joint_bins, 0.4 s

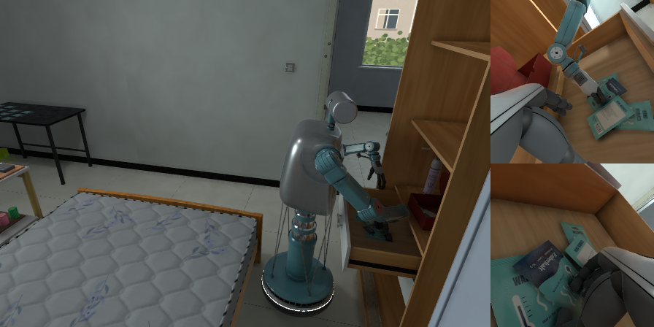R joints 52 6 -71 55 82 -64 -82, 427 14 -1, 2 -3 -100, -42 90 -3, 18, tips 17 19 106, 18 60 108, 6 43 74. L joints 16 44 -11 126 67 -82 -24, 390 214 202, 0 0 -100, -47 88 0, 96, tips 15 12 123, 21 -106 124, 4 -106 125. Torso joints 284. Base. Camera -20 -1565 1118, -19 88 -44, 98 22 1

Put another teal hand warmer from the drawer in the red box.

128 126 128 127 127 129 129 38 128 128 128 128 124 128 128 128 128 128 128 128 128 128 128 128 255 128 128 128 128 128 128 128 128 128 128 128 128 128
